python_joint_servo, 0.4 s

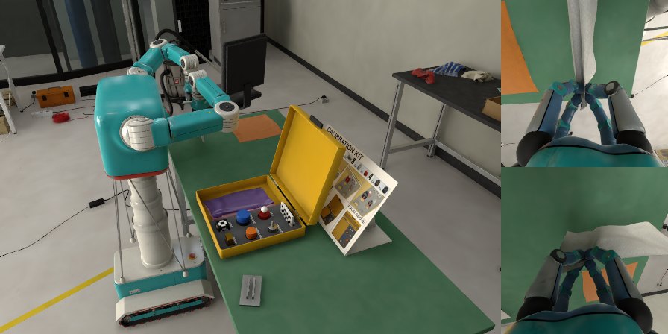R joints 92 12 -62 101 88 -93 61, 306 90 158, 0 13 -99, 71 70 9, 2, tips 0 -9 122, 9 0 123, 0 7 121, -9 0 122. L joints 72 84 -54 140 -74 83 -61, 303 256 159, -1 -13 -99, -70 -71 10, 6, tips 0 9 120, 9 0 120, 0 -11 121, -8 0 120. Torso joints 384. Base. Camera 84 -1480 952, 23 80 -56, 96 -29 -1
right.servo_j([1.614, 0.214, -1.087, 1.768, 1.541, -1.631, 1.068])
right.gripper.move(0.002)
right.move_thumb(0.000, -0.009, 0.122)
right.move_index(0.009, 0.000, 0.123)
right.move_middle(0.000, 0.007, 0.121)
right.move_ring(-0.009, 0.000, 0.122)
left.servo_j([1.260, 1.468, -0.943, 2.446, -1.297, 1.454, -1.066])
left.gripper.move(0.006)
left.move_thumb(0.000, 0.009, 0.120)
left.move_index(0.009, 0.000, 0.120)
left.move_middle(0.000, -0.011, 0.121)
left.move_ring(-0.008, 0.000, 0.120)
torso.move(0.384)
base.move(0.000, 0.000, 0.000)

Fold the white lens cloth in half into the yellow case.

right.servo_j([1.613, 0.218, -1.086, 1.770, 1.541, -1.631, 1.067])
right.gripper.move(0.000)
right.move_thumb(0.000, 0.007, 0.112)
right.move_index(-0.014, 0.000, 0.107)
right.move_middle(0.000, -0.014, 0.107)
right.move_ring(0.013, 0.000, 0.107)
left.servo_j([1.263, 1.460, -0.944, 2.442, -1.297, 1.457, -1.062])
left.gripper.move(0.000)
left.move_thumb(0.000, -0.002, 0.114)
left.move_index(-0.009, 0.000, 0.109)
left.move_middle(0.000, 0.008, 0.110)
left.move_ring(0.009, 0.000, 0.109)
base.move(-0.003, 0.007, -0.146)
